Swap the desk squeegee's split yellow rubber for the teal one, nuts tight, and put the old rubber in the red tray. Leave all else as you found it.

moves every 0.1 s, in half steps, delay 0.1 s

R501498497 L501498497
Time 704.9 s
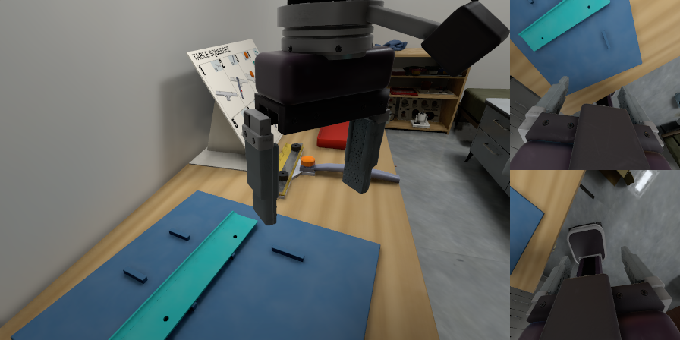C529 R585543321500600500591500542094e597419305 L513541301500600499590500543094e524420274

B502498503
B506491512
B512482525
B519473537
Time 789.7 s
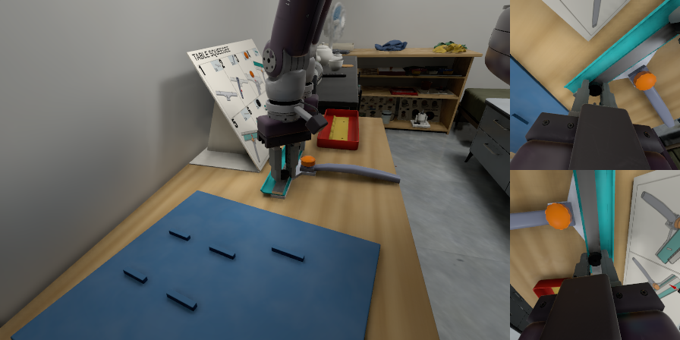C529 R523574408500600500403500523024e550454395 L513575371500600500593500537024e533457341

R501502497500616500500 L502500499501616502500
R501502497500616500500 L500500500501616502500
R501502497500616500500 L500500500499616503500
R501502497500616500500 L500500500499614503500
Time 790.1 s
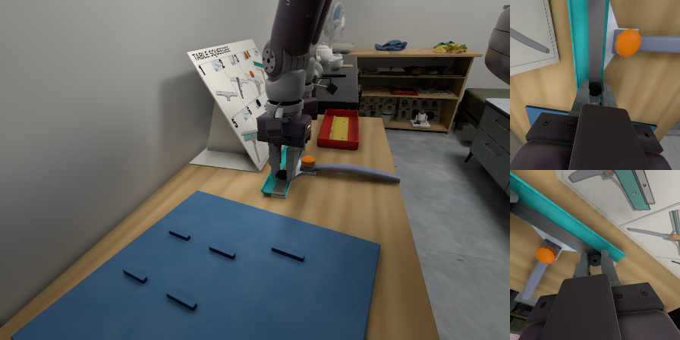C529 R523574408500600500461500592024e550454395 L513575371500600500584500447024e532458341

R501502497500618500500 L500500500501614502500
R501502497500618500500 L502500499500616500500
R501502497500616500500 L502500499500616500500
R501502497500616500500 L502500499501614502500
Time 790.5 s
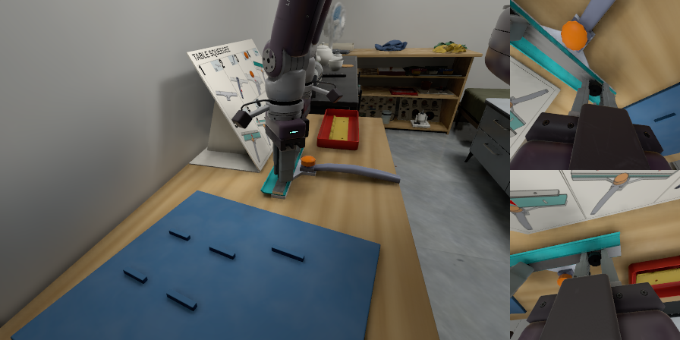C529 R523574408500600500543500590024e550454395 L513576371500600500517500401024e533458341

R501502497500616500500 L502500499501614502500
R501502497500608500500 L502500499500608500500
R501502497500570500500 L501500497500570500500
R501502497500528500500
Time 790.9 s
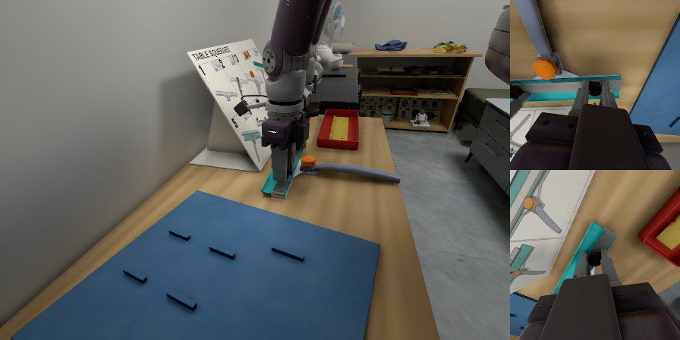C529 R523574408500600500594500535024e550454395 L513576371500600500442500418024e533458341

hold
hold
R501498497
hold
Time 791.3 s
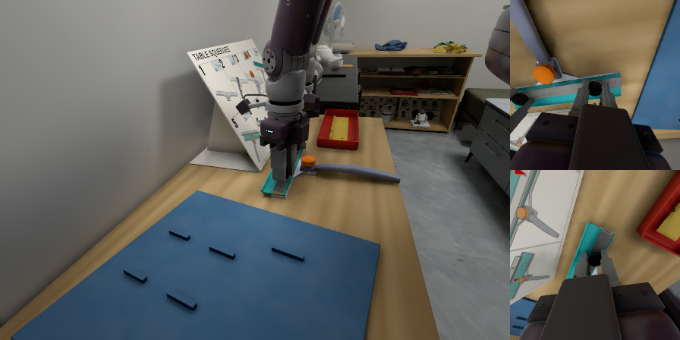C529 R523574408499600500596501530024e550454395 L513576371500600500439500421024e532458341

hold
hold
R501498497500500500514 L499500498500500500515
R501498497500500500508 L499500498500500500508
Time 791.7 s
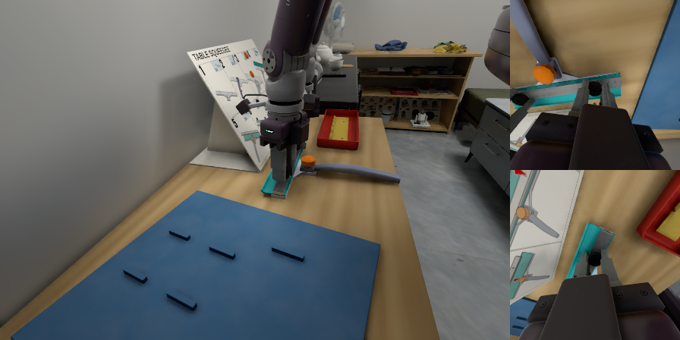C529 R523574408499600500596501529024e550454395 L513576371500600500439500421024e533457341

hold
L502498499
R502498499500498500500 L502498499500498500500
R502500499500464500500 L502498499500462500500
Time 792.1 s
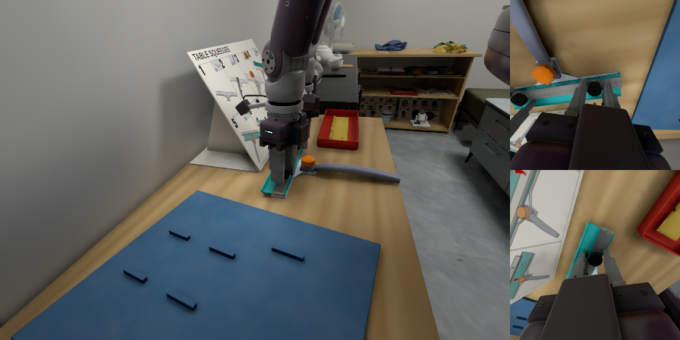C529 R523574408499600500596501530032e550454395 L513576371500600500439500421032e532458341

R502500499500418500500 L501498497500418500500
R501500497500392500500 L501498497500392500500
R501498497500386500500 L501498497500386500500
R501498497500384500500 L502498499500384500500
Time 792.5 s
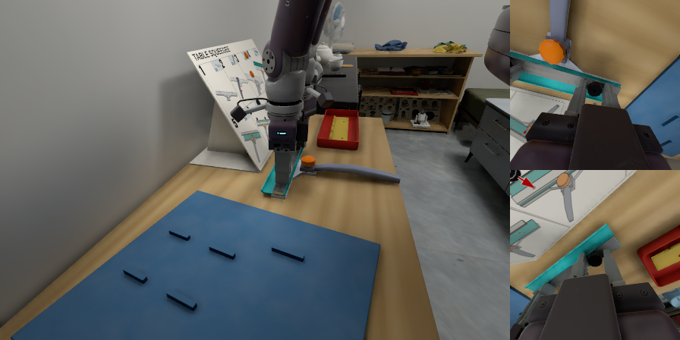C529 R523574408500600500563500578032e550454395 L513576371500600500493500400032e533458341

R502498499500386500500 L502498499500386500500
R502498499500386500500 L501498497502386499500
R501498497500384500500 L499498498502384499500
R501498497500384500500 L501498497500384500500
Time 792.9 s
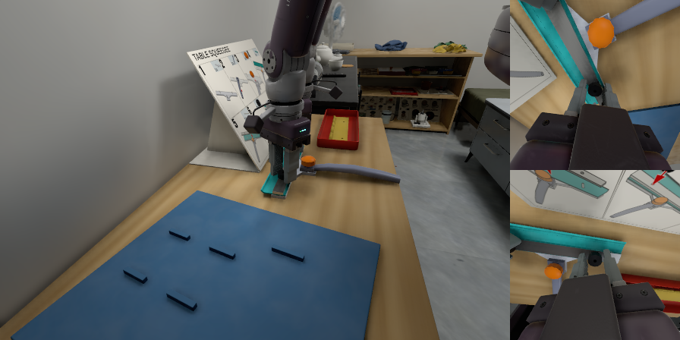C529 R523574408500600500484500599032e550454395 L513576371500600500570500428032e533458341

R501498497500386500500 L501498497500386500500
R502498499500386500500 L502498499500386500500
R502498499500386500500 L502498499502386499500
R501498497500386500500 L501498497502386499500
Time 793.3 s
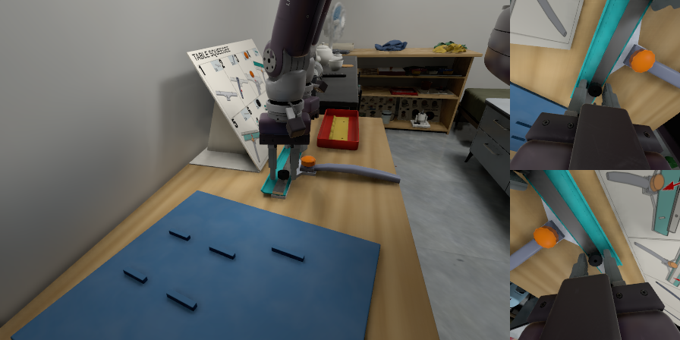C529 R523574408500600500422500563032e550454395 L513576371499600500600501493032e533458341

R501498497499384503500 L501498497502384499500
R501498497499384503500 L501498497501384497500
R502498499500386500500 L501498497501386497500
R502498499500386500500 L501498497500386500500
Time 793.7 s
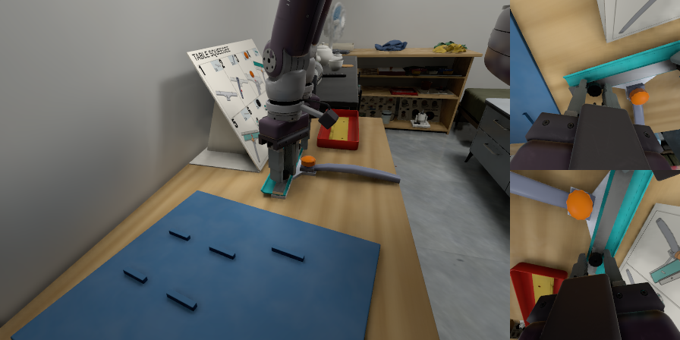C529 R523574408500600500403500474032e550454395 L513575371500600500564500577032e533457341

R501498497500388500500 L501500497500388500500
R501498497500422500500 L502498499502422499500
R501498497500466500500 L502498499502466499500
hold
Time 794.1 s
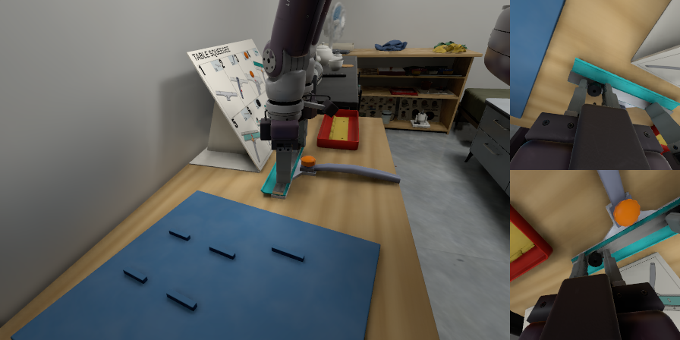C529 R523574408500600500439500420032e550454395 L513575371500600500504500600032e533458341

R502498499501502502488 L501500497500500500488
hold
hold
R499498498500500500500
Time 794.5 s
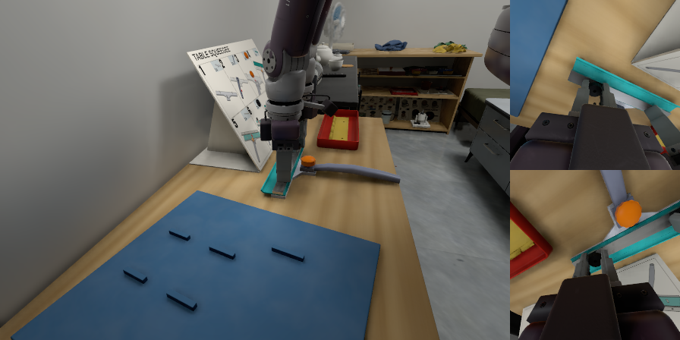C529 R523574408500600500440500420024e550454395 L513576371500600500503500600024e533458341

R499498498500502500494 L501498497500504500495
R501498497500538500500 L501498497500538500500
R501498497500582500500 L501498497500582500500
R501498497500608500500 L501498497499608503500
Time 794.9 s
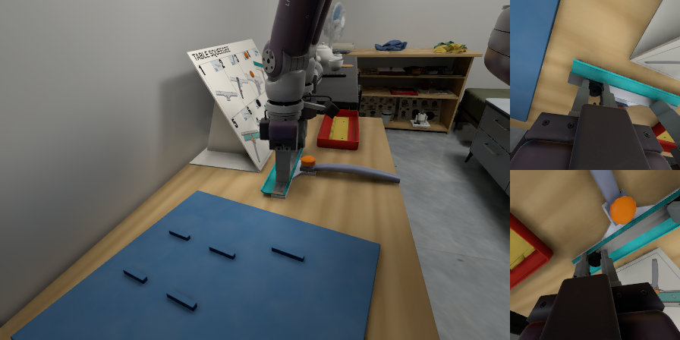C529 R523574408500600500426500433024e550454395 L513576371500600500522500598024e533458341

R502498499500614500500 L501498497499614503500
R502498499500616500500 L501498497498616501500
R502498499501616497500 L501498497498616501500
R502498499501614497500 L501498497498614501500
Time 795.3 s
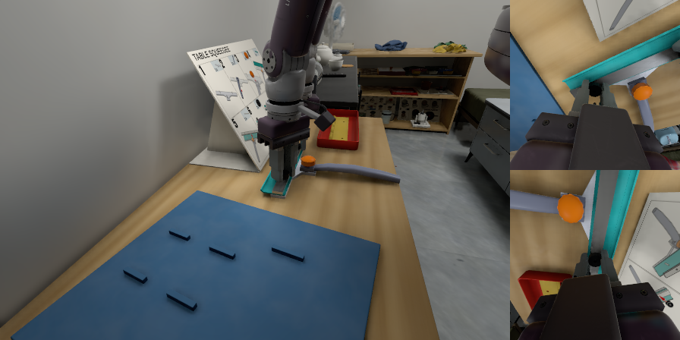C529 R523574408499600500400499509024e550454395 L513576371500600500587500550024e533458341

R502498499502614499500 L501498497499614503500
R502498499502614499500 L501498497499616503500
R501498497500616500500 L500498496499616503500
R501498497500616500500 L500498496501614502500
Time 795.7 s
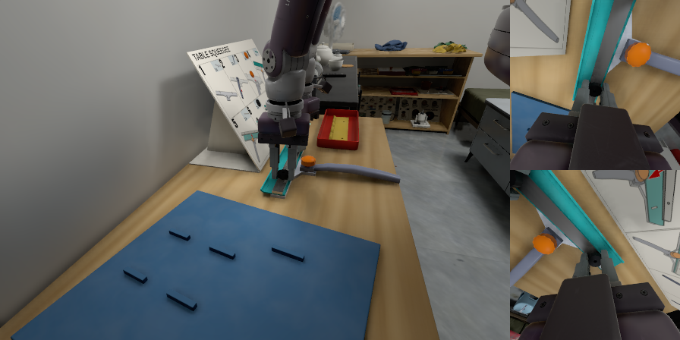C529 R523574408500600500432500573024e550454395 L513576371500600500598500479024e533458341

R502498499500614500500 L501498497501614502500
R502498499500614500500 L499498498499616503500
R502498499500616500500 L499498498499616503500
R500498500502616499500 L501498497501614502500
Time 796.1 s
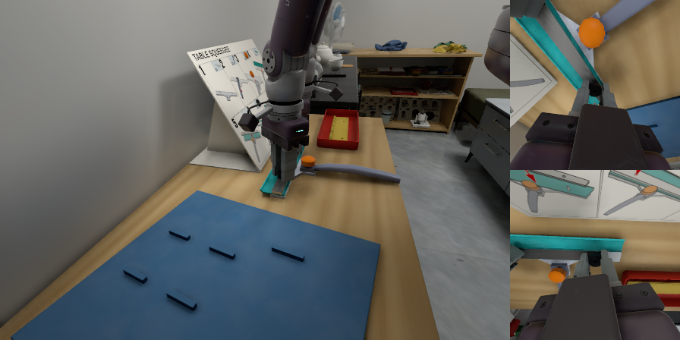C529 R523574408499600500509500600024e550454395 L513576371500600500550500413024e533458341

R499498498501614497500 L501498497501614502500
R501498497500614500500 L501498497501616502500
R502500499500612500500 L500498500500612500500
R502498499502578499500 L500498500500578500500
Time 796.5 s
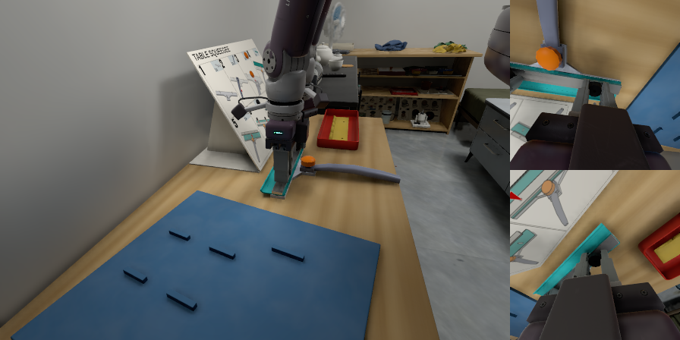C529 R523574408500600500586500552024e550454395 L513576371500600500459500409024e533458341

R501498497502534499500
L502498499501506502500
R501498497500500500500 L502498499
hold
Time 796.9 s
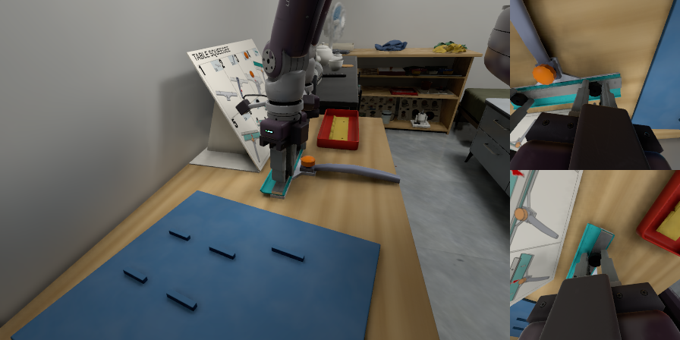C529 R523574408500600500596500529024e550454395 L513576371500600500438500421024e533458341

hold
R501498497500500500515 L502498499500500500514
R501498497500500500508 L502498499500500500509
hold
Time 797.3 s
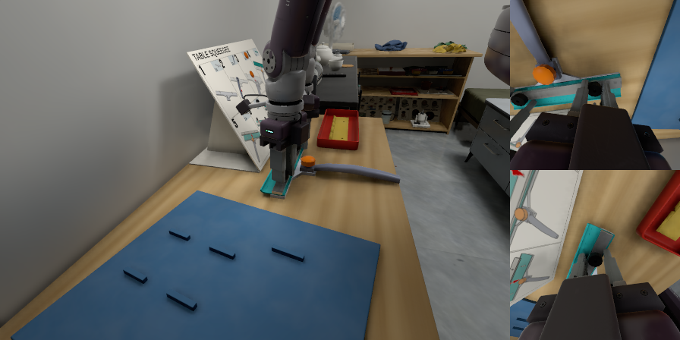C529 R523574408500600500596500529039e550454395 L513576371500600500438500421038e533458341

hold
R501498497500496500500 L501498497500496500500
R501498497500462500500 L501498497502462499500
R501498497500418500500 L499498498502418499500
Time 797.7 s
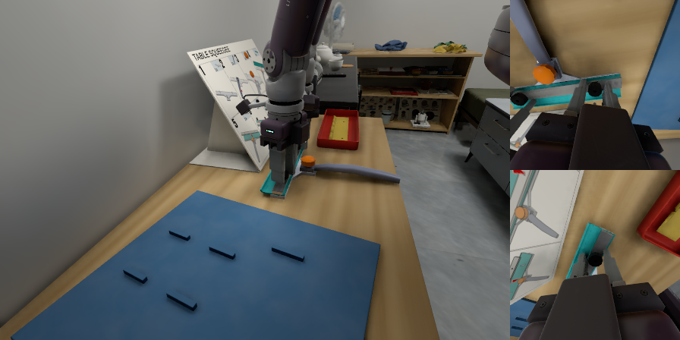C529 R523574408500600500595500532032e550454395 L513576371500600499442500419033e533458342

R502498499500392500500 L499498498500392500500
R502498499500386500500 L501498497500386500500
R502498499500386500500 L502498499500386500500
R501498497500384500500 L502498499500384500500
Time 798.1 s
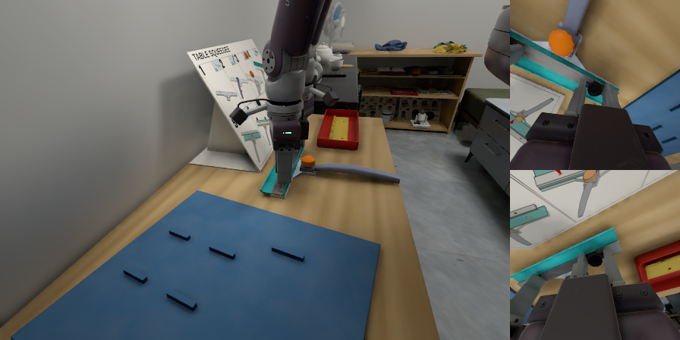C529 R523574408500600500546500589032e550454395 L513576371500600500514500401033e533458341

R501498497500384500500 L501498497500384500500
R501498497500384500500 L501498497502386499500
R502498499500384500500 L501500497502386499500
R502498499500386500500 L501500497500384500500
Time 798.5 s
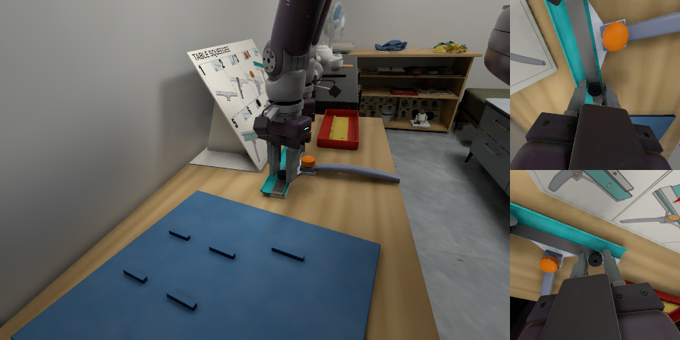C529 R523574408500600500464500593032e550454395 L513576371500600500583500444033e533458341

R501498497500386500500 L501498497500384500500
R501498497500386500500 L502498499502386499500
R501498497500384500500 L501498497502386499500
R500498500500384500500 L501498497501386497500
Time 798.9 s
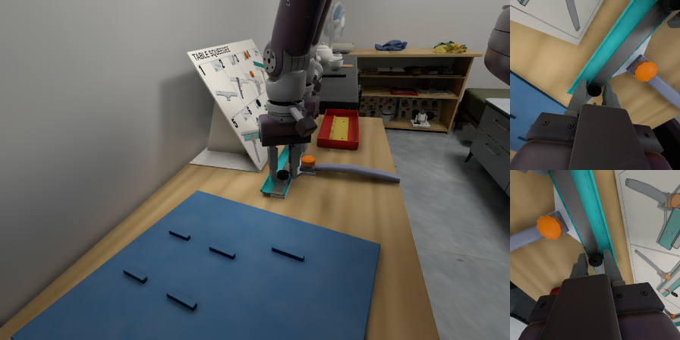C529 R523574408500600500407500536032e550454395 L513576371499600500597501524033e533458341

R500498500500386500500 L501498497501384497500
R501498497498386501500 L501498497500384500500
R501498497498386501500 L501498497500384500500
R502496499500388500500 L502498499502388499500
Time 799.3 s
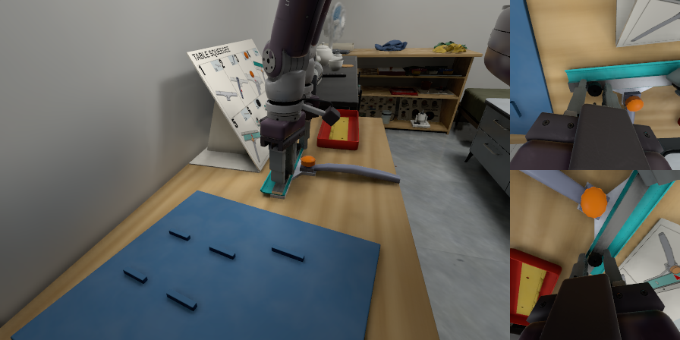C529 R523574408500600500411500455032e550454395 L512576371500600499547501589033e533458341

R502496499501422502500 L502498499502424499500
R501498497500466500500 L501498497500468500500
R501498497500494500500
R501498497500500500488 L502500499500500500487
